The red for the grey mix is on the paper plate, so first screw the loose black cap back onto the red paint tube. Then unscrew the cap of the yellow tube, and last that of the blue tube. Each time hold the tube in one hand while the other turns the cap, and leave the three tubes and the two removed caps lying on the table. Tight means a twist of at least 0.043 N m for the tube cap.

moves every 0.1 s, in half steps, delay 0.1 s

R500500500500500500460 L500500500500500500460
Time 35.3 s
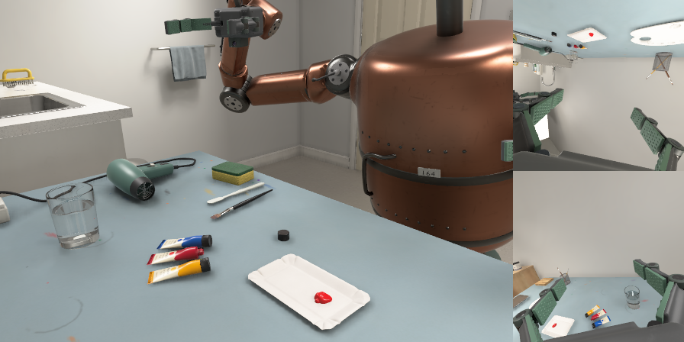C519 R472494448450507414413496550138e484542571 L574533348400507502497486401138e684598377

R497512491506500502460 L487504508508498494460
R493532475513498506460 L467512523522496484460
R488556454522496509460 L441520540539492471460
R482578439528494511460 L419526554552488462460
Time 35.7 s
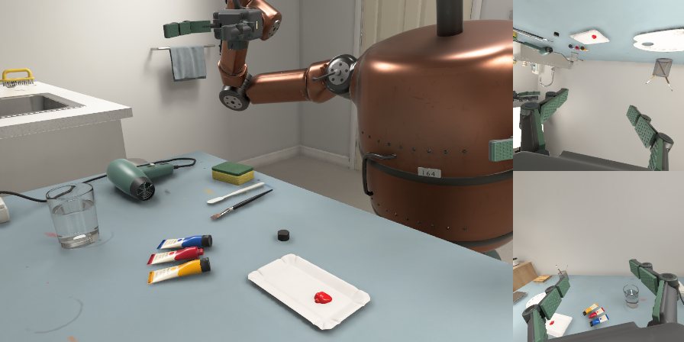C519 R471498445451510414413492549122e483541571 L571535351401512501498494400120e685596375

R479590430534494513460 L406530562558484456460e484366367
R478596426536492514460 L401534567562480453460e449348353
R479592428536490514460 L406532564560476452460e416342357
R481582437532490512460 L419530556552474458460e412338381
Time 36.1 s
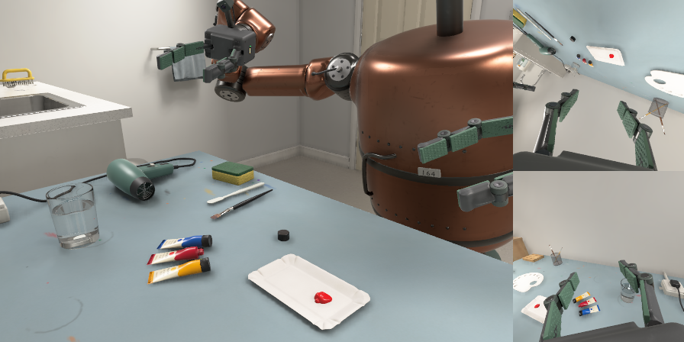C519 R467515431453525416413474541081e479532565 L552541363409541501514532406080e679567348

R484572444528490511460 L430524549543474464460e404358408
R487566449526490511460 L438522543540474467464
R489564450529488509467 L438522543540472467500e350446445
R488564452532486511500 L436526547539468464500e311492462
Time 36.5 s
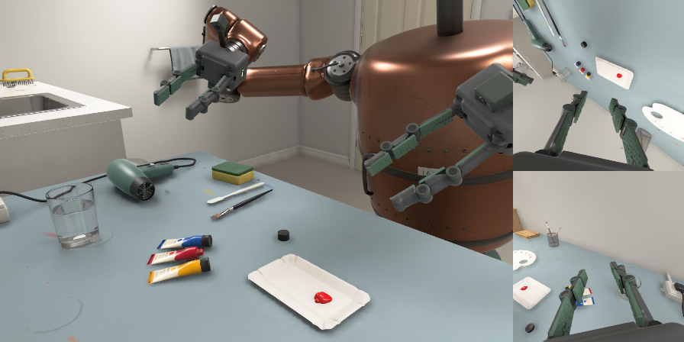C519 R464527423455535418413463532050e475533558 L541545370419558500535548419048e666549336

R490560453534484513500 L434526554540466462500e295506477
R494562454543476516500 L433530562541458459500
R498564453555468518500 L430538572545446452500e293460510
R501566452567456522500 L430548580546434443500e297434524
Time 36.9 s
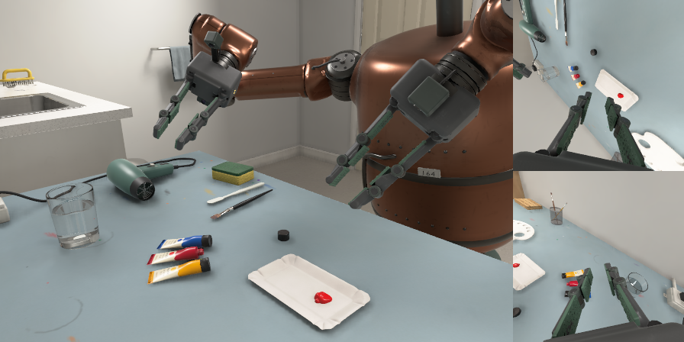C519 R462538414461550423414450512030e470534546 L530551380435576500563554444035e632547331

R506564456575448522500 L432552585543424438500e311406537
R509560459575438520500 L438552587535418438500e333388549
R512554462577432517500 L443550585528416440500e349390562
R512554462572426511500 L448546576519420447500e373414568
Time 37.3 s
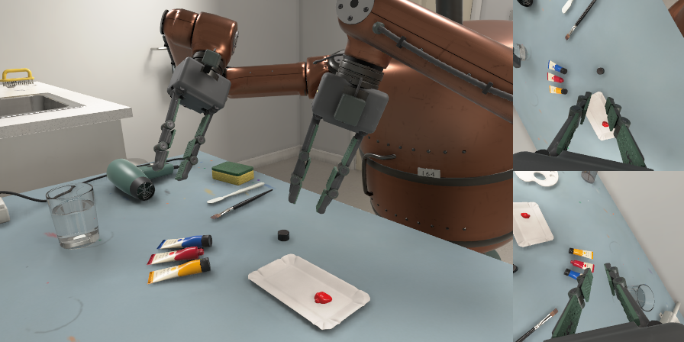C519 R463550406475577442426446460030e466530527 L517560395469595498595531494034e598532336

R512556462570422506500 L456542565515432454500e396436569
R512556462563418500500 L467530548509448467500e427450556
R514552464558418496500 L479520533507464479500e453464540
R512546468549426491500 L488510517504480489500
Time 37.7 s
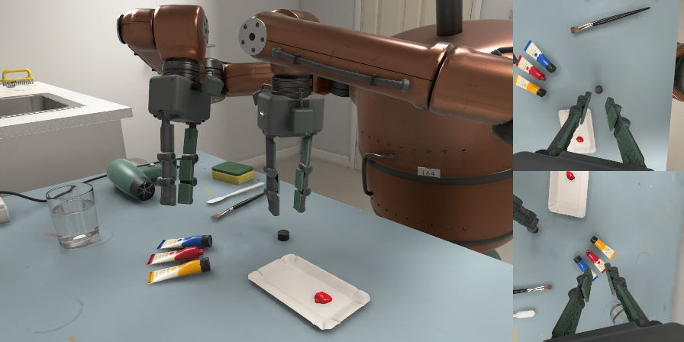C519 R465560399495596472459472413030e466525502 L510567406497600499594503534035e577518349

R509540471541436490500 L495506509
R507528479528452490500
R504518487519466494500
R502510494509482497500
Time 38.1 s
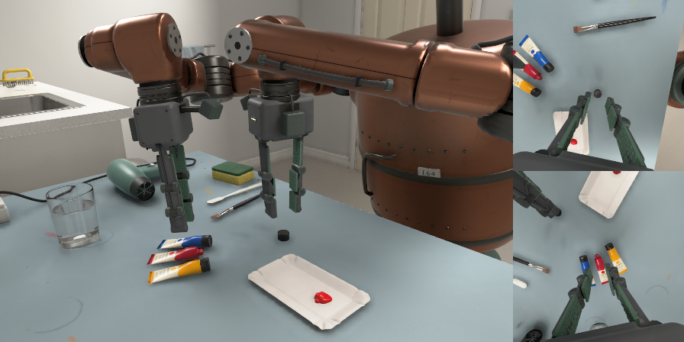C519 R467567394508600498496498400030e473523479 L509568407500600500592500540034e573516352

R501504498504492499500
R500502500
hold
L500498500
hold
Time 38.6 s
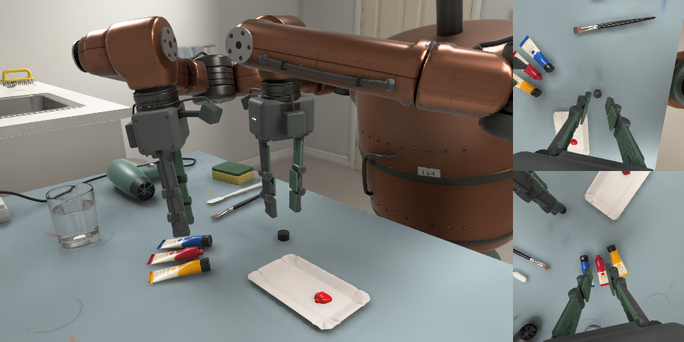C519 R467568394509600500500500400030e474522477 L509568407500600500592500540035e574516352

R499510497 L501510498
R497528495 L501526496
R498548493 L501546496
R499560496 L499558496
R501554498 L500554500
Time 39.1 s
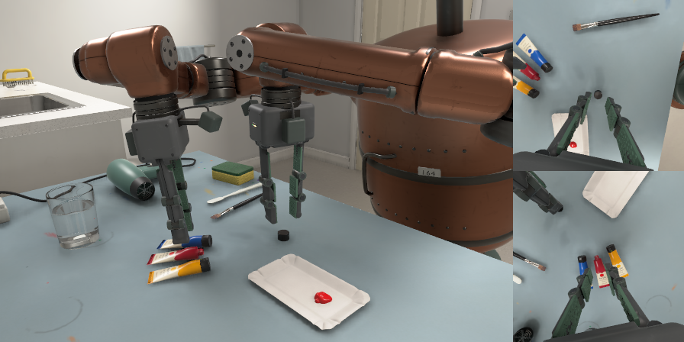C519 R466572393509600500500500400030e474524477 L509572407500600500592500540035e574518351

R502538501 L502540501
R502520501 L502522501
R500508500500500500492 L502508501500498500477
hold
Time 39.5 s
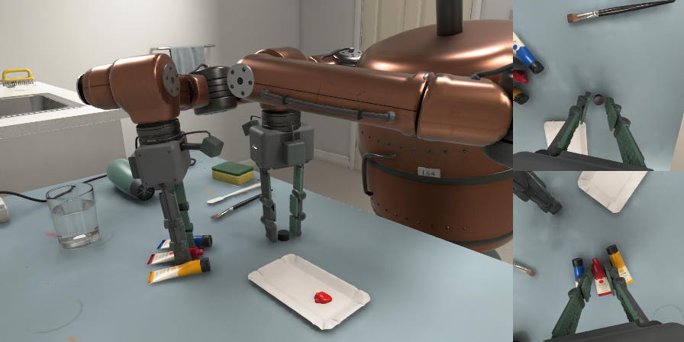C519 R467580392509600500500500400030e474528477 L509580406500600500592500539034e574523351

hold
L500500500
hold
hold
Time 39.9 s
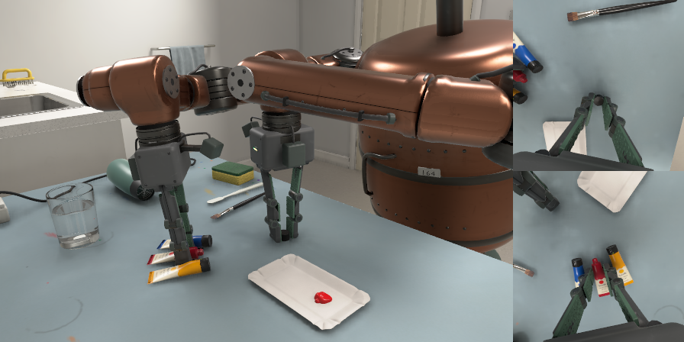C519 R466580392509600500500500400024e474529477 L509580406500600500592500540020e574523351

hold
R502488501 L499486502503500503500
R502474501 L499464502511500506500
R503454505496502499500 L496432501523500512500
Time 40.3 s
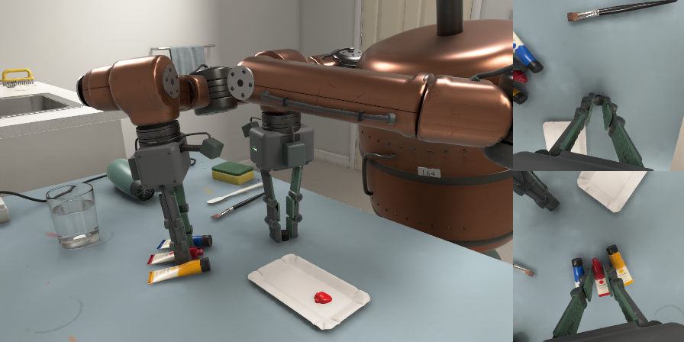C519 R466580392509600500500500400024e474528477 L509580407500600500592500540020e574523351

R507440511491508495500 L490404499538500519500
R513440525483516488500e477506558 L475386498551500525500
R523448539473524481500 L457376497556500529500
R529458554463532471500 L441378493556500529500
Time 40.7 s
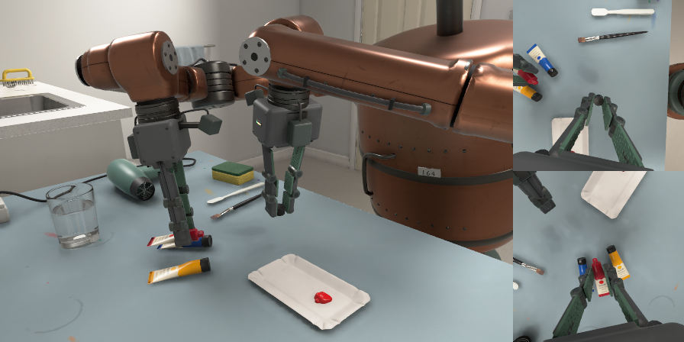C519 R468571394511599495495495400024e472526481 L507565407490597520592501540020e582522345

R532460563457538463500 L434386495554500528500
R537460569457540457500 L440416504543500522500
R538462569457538452500 L451456514530500516500
R537464567459534453500 L466492520518500510500
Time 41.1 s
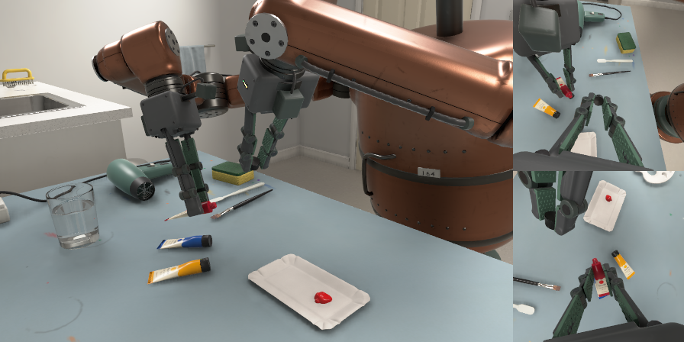C519 R473564404526591468471475408024e466536506 L496545406475583550591503541020e586526342

R532468563462532454500 L481508521
R528472551471524461500 L493512515
R520480536478518470500
R512488521487508481500
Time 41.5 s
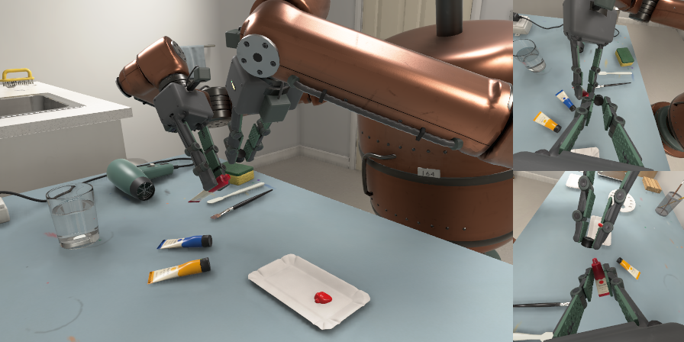C519 R479558416538572442446466423024e469548531 L492545409472578556591503541020e584530344

R506496508495504490500
hold
hold
hold
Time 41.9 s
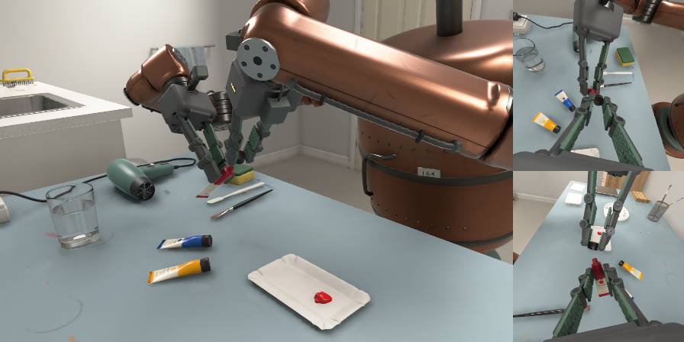C519 R480556418541565436440467427024e471551537 L492545409472578556591503541020e584530344

L500500500
L493506502
L489514503498498499500
L485518506
L488516505
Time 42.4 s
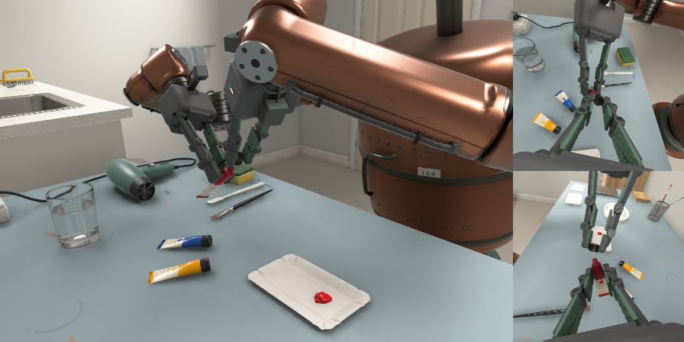C519 R480556418541565436440467427024e471551536 L491546409472578556591503541020e583530344

L491510503
L495506503
L499504504
L503502505499500502500
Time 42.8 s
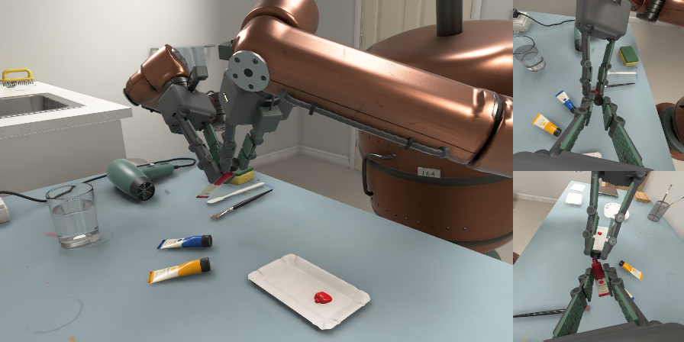C519 R480556418541565436440467427024e471551536 L489549410472578555591503542020e582531345

L504502506499498504500
L504500506496494505500
L506500506491486514500
L508500507484480522500
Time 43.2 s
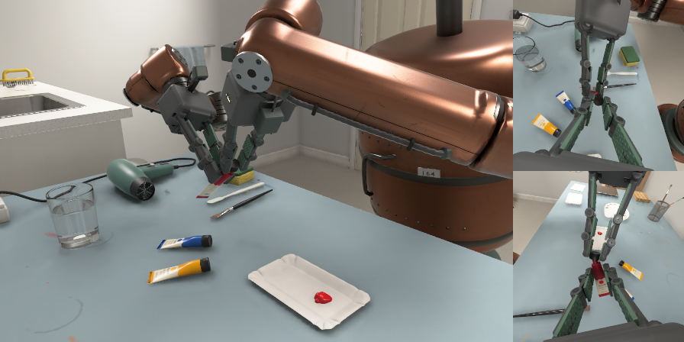C519 R480556418542565436440467427024e471551536 L489549411469578554590505543020e583532344

L510502508480474529500
L508502507480472529500
L506504508480472529500
L504504508481472527500
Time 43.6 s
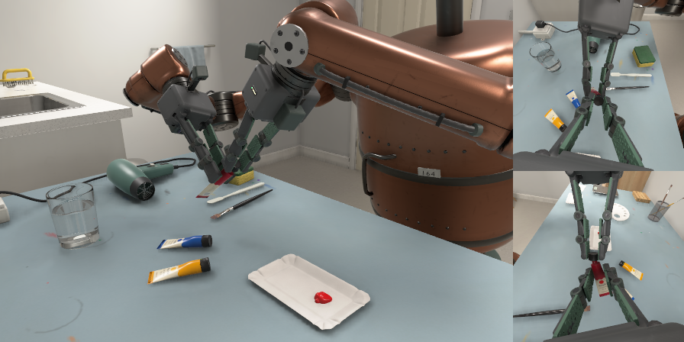C519 R480556418542565436440467427024e471551536 L490550412447577537579527556020e592528339

L501502504484478524500
L497502501488484517500
hold
hold
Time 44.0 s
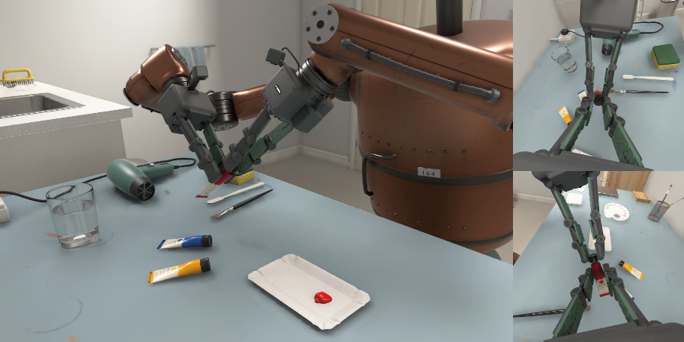C519 R480556418542565436440467427024e471551536 L490550413434571523567542562020e593526338

L500498500
hold
hold
L497500501
L497502501495504503500
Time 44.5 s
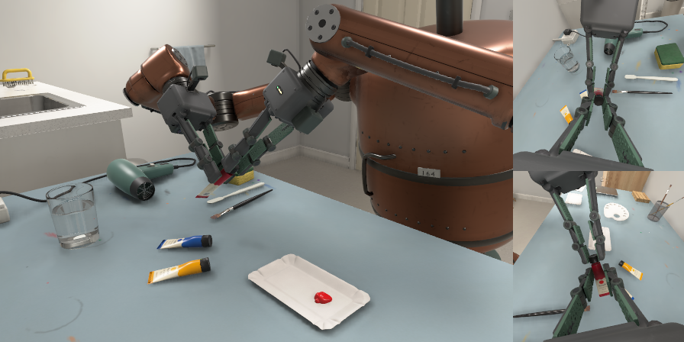C519 R480556418541565436440467427024e471551536 L490551413433571522566543562020e593526338

L497502501472530510500
L498500499443560519500
R502498501 L498500499422582525500
L498500499415588527500
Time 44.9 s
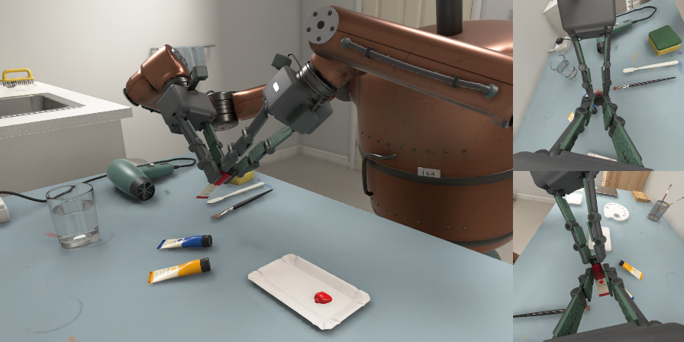C519 R480556418541565436440467427024e471551536 L489551413433571522573558536020e593525338

L500500500415590527500
L500498500415590527500
L500498500415590527500
L499498502413588528500
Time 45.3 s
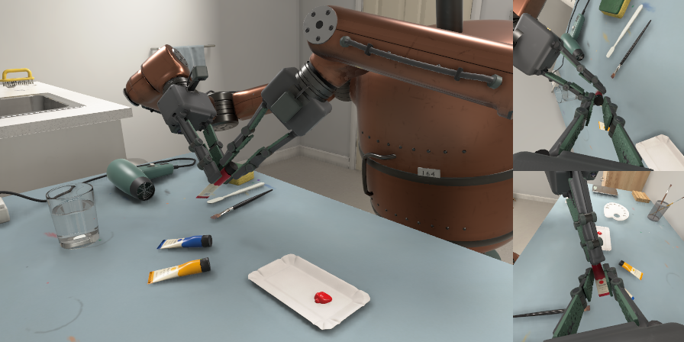C519 R480556418541565436440467427024e471551537 L489551413433571522561569461020e594521338

L499500502413588528500e504470499
L499500502415590529500
L500500500415590527500
L500500500415590527500
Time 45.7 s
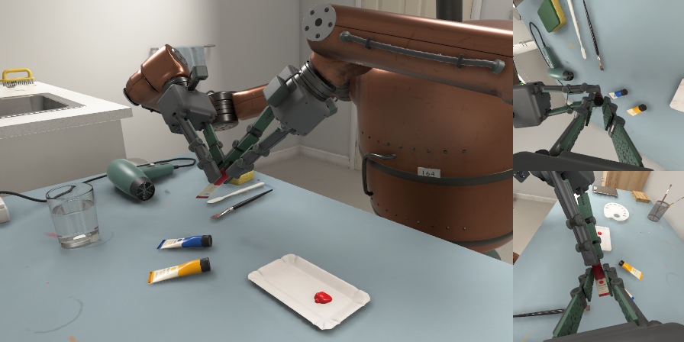C519 R480556418541565436440467427024e471551536 L489551413433571522513540409020e594516338

L500500500415590527500
L499500502415590527500
L499500502415590527500
L501500503413588528500e501476503
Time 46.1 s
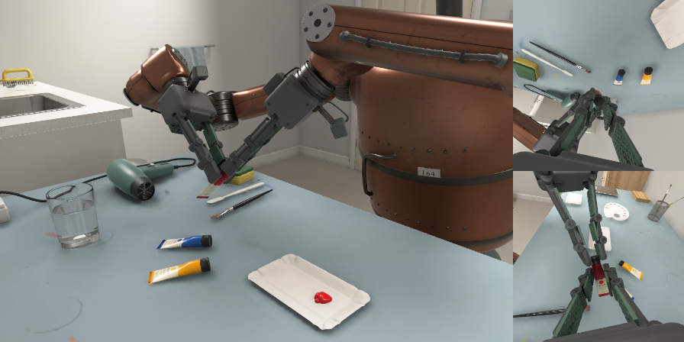C519 R480556418541565436440467427024e471551536 L489551413433571522458488410020e595514338

L501500503413590528500
L502500501415590529500
L502500501415590527500
L500502500415588527500
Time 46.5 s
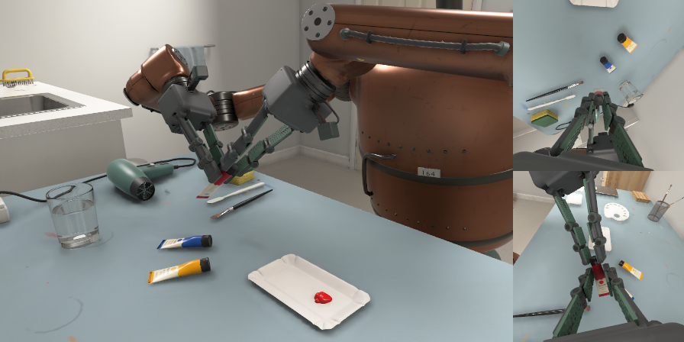C519 R480556418541565436440467427024e471551536 L489551413433571522427442463020e595510338

L500500500414588527500
L500500500414590527500e501482503
L501500498414590527500
L501500498415590527500
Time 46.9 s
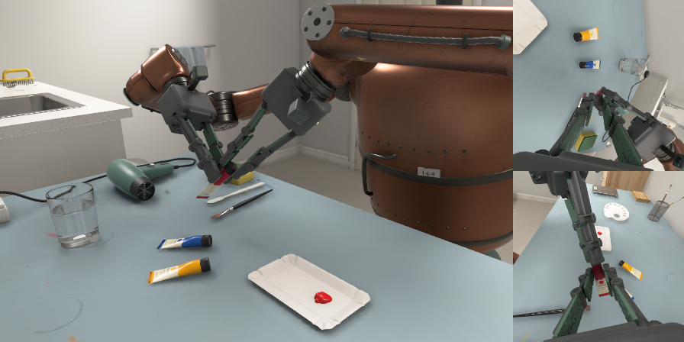C519 R480556418541565436440467427024e471551536 L489551413433571522443432546020e596507338

L500500500415590527500
L500500500415590527500e504484501
L500500500413588528500
L500500500413588528500
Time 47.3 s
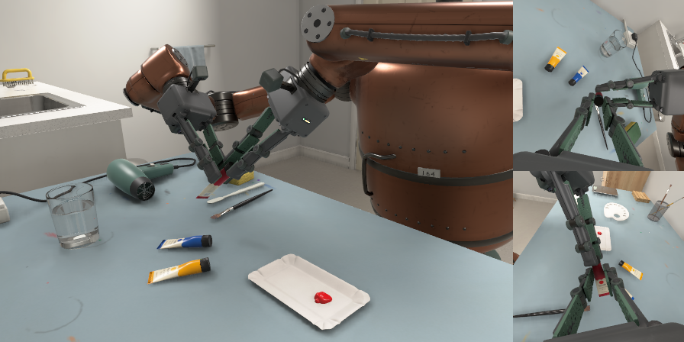C519 R480556418541565436440467427024e471551536 L489551413433571522493465593020e597504339

L500500500413588528500
L501500498420584525500
L501500498444560517500
hold
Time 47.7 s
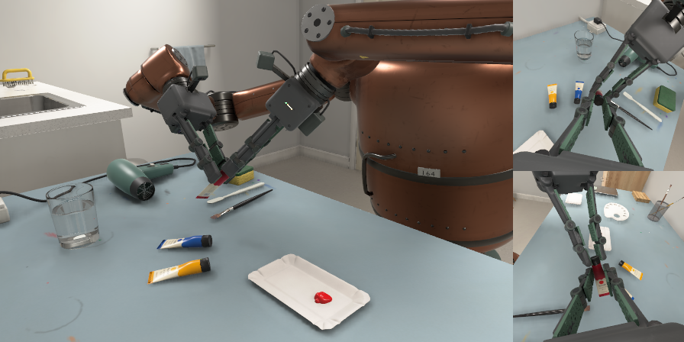C519 R480556418541565436440467427024e471551536 L489551413433571522539509591020e597503339

hold
hold
hold
L500500500500500500511
hold
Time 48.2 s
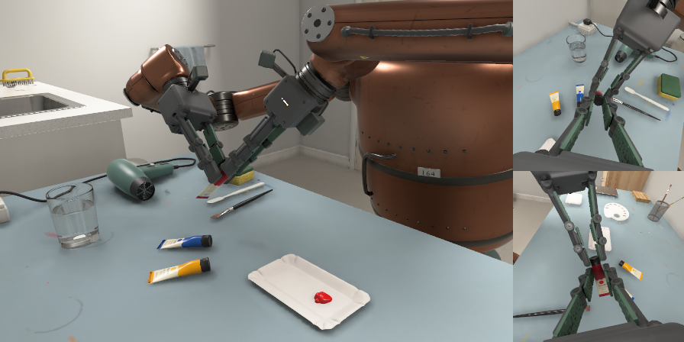C519 R480556418541565436440467427024e471551536 L489551413433571522546517587020e597503339

hold
hold
L502498501514484496500
L501498503540456488500
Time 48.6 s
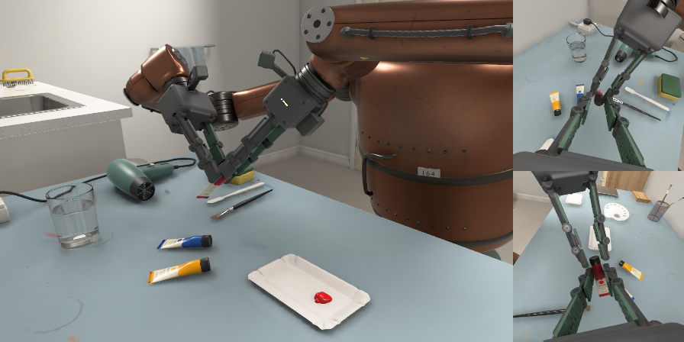C519 R480556418541565436440467427024e471551536 L489552413433571522546516587031e597503339

L501498503566432479500e497502501
L501500503578420475500
L500500500580416473500
L500498500580416475500
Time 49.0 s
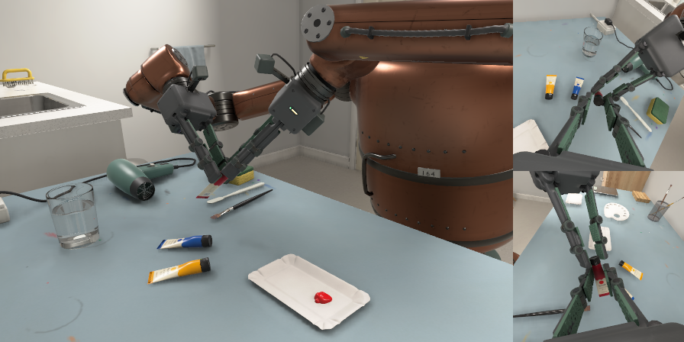C519 R480556418541565436440467427024e471551536 L489551413433571522514483598031e597503339

L500498500580416475500
L501498503580416475500
L501500503580416473500
L501498503580416473500
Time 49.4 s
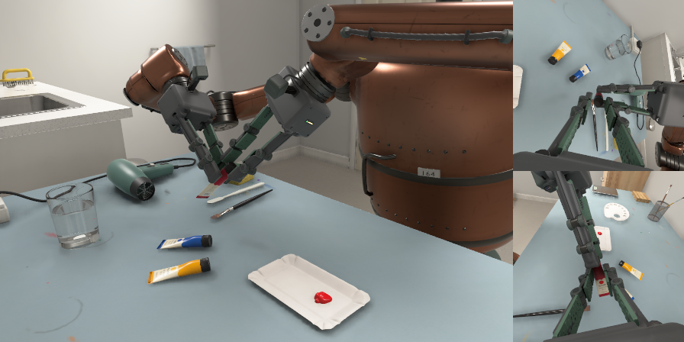C519 R480556418541565436440467427024e471551536 L489551413433571522462442572031e596506339

L500498500580416475500e498508499
L500498500580416475500
L500498500580416475500
L500498500580416475500
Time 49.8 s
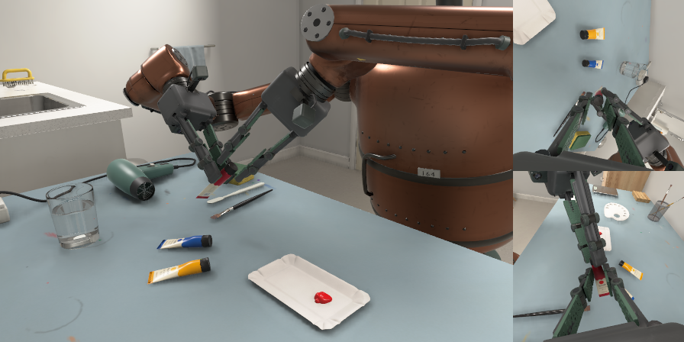C519 R480556418541565436440467427024e471551536 L489551413433571521429430509031e596508338

L501500498566432479500
L500500500540460488500
hold
hold
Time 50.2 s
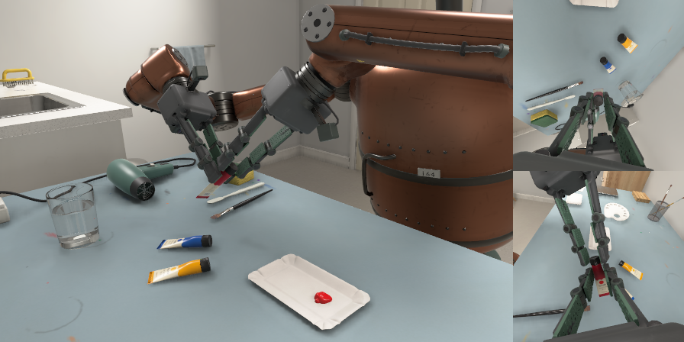C519 R480556418541565436440467427024e471551536 L489551413433571522430448452031e595511338

L500498500500500500486
hold
hold
hold
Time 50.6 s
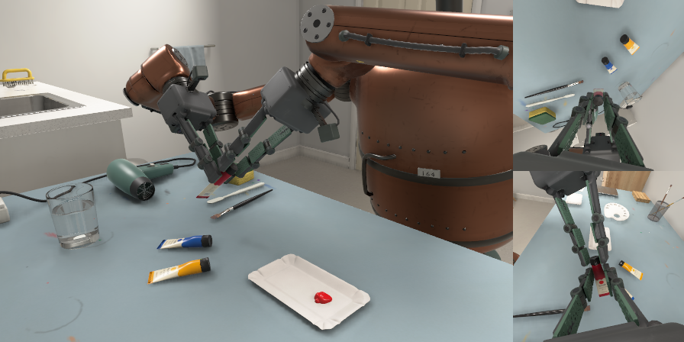C519 R480556418541565436440467427024e471551536 L489551413433571522430449450025e595511338

hold
hold
L502500501484516505500
L502500501456544513500
L502500501432570522500e504482501
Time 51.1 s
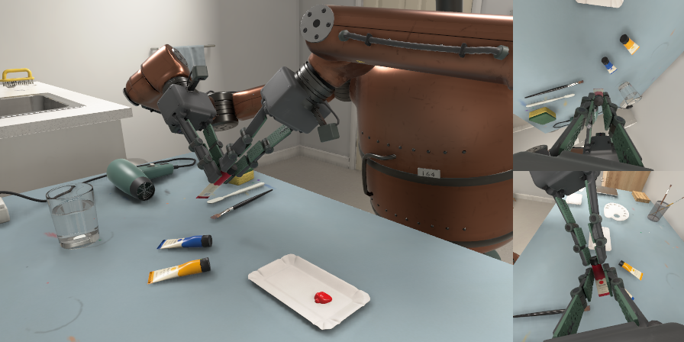C519 R480556418541565436440467427024e471551536 L489551413433571522429448453020e595511338

L502500501420584527500
R500498500500500500494 L502500501418586526500
L503500499418586526500
L501500498418586526500
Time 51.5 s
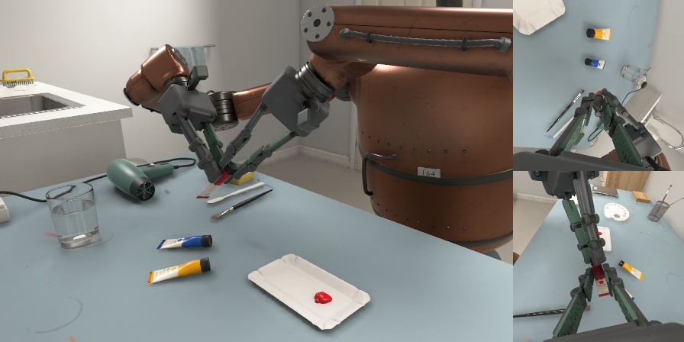C519 R480556418541565436440467427024e471551536 L489551413433571522431429515020e596508338

L503500499417588528500
L503500499415588527500e503480503
L502500501415588527500
L500500500430570521500
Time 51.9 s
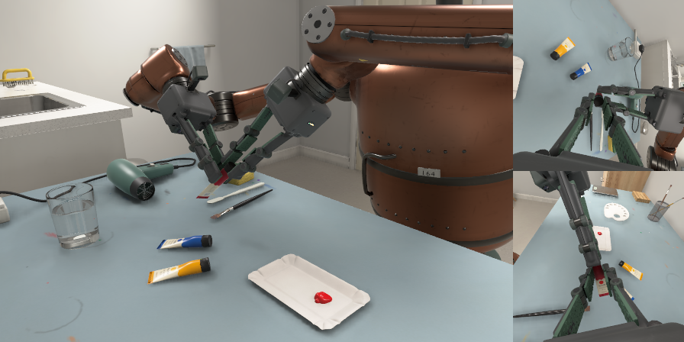C519 R480556418542565436440467427022e471551536 L489551413432570522468445577020e596506338

L502500501458542512500
hold
hold
hold
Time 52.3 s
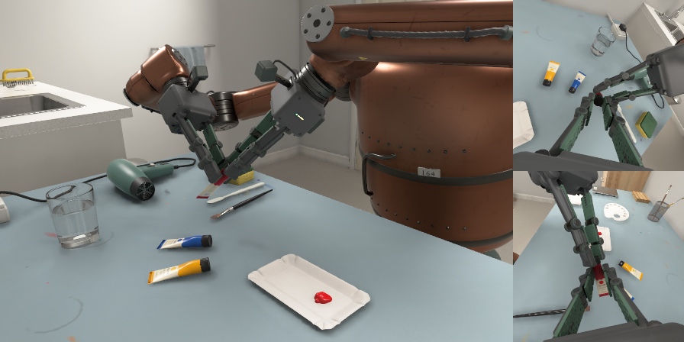C519 R480556418541565436440467427022e471551536 L489552413433571522500471596020e596504339

L500500500474526508500
L500500500451552516500
L501498498432572522500
L501498498432570522500
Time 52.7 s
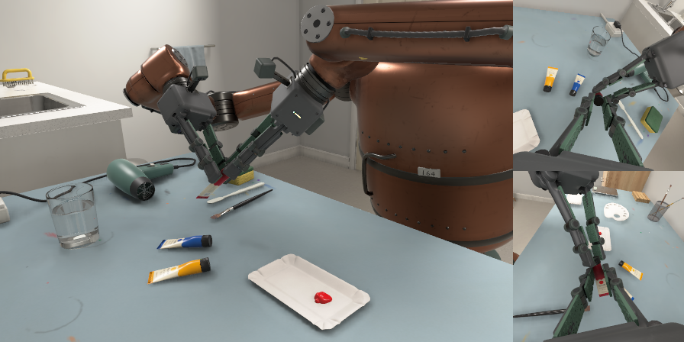C519 R480556418541565436440467427022e471551536 L489552413433571522514483598021e596504339

L501498498451550516500
hold
hold
hold
